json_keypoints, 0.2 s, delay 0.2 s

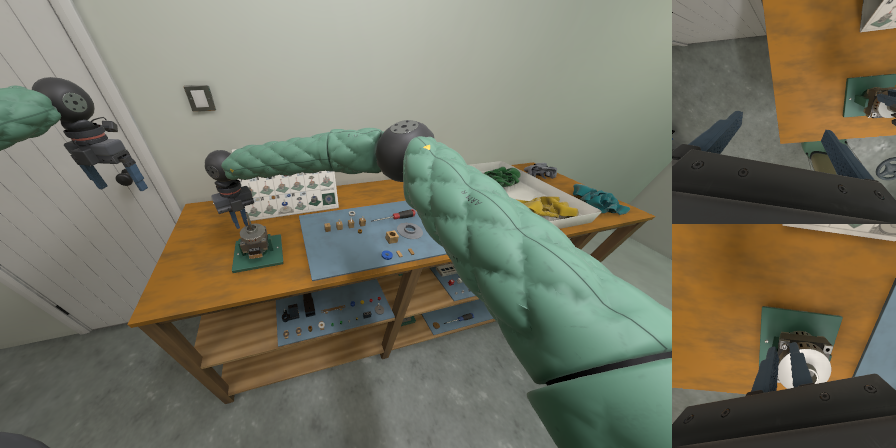R 724 383 976, 0 0 -100, 62 -78 0, 17. L 657 652 1148, 0 0 -100, 0 -100 0, 110. Camera 149 17 1460, 78 5 -63, 7 -100 1
{"right": {"points": [724.2, 382.8, 1096.1, 712.3, 397.2, 976.1, 735.4, 368.2, 976.0]}, "left": {"points": [656.9, 651.9, 1268.2, 656.7, 586.8, 1148.3, 656.6, 716.8, 1148.2]}}

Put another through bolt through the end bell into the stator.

{"right": {"points": [723.8, 381.9, 1100.3, 712.2, 396.3, 980.3, 735.3, 367.3, 980.3]}, "left": {"points": [656.8, 651.6, 1268.4, 656.6, 586.7, 1148.4, 656.6, 716.7, 1148.5]}}
